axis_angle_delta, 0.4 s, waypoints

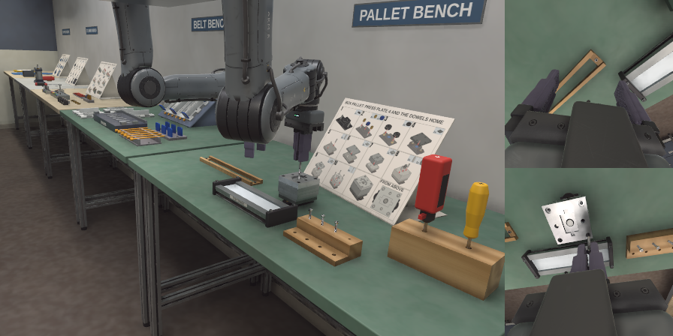R 373 -34 148, 0 0 -100, 1 -100 0, 8. L 399 202 108, 0 -1 -100, -84 -55 0, 92. Base. Camera -308 -756 408, 56 77 -29, 81 -58 4

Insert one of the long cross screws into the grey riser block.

right position: 0.1 0.1 -0.8; rotation: 0.84 -0.42 0.35 0.1; gripper: 0.0
left position: 0.0 0.0 0.0; rotation: 0.90 -0.27 -0.35 0.1
base: 0.0 0.0 0.0
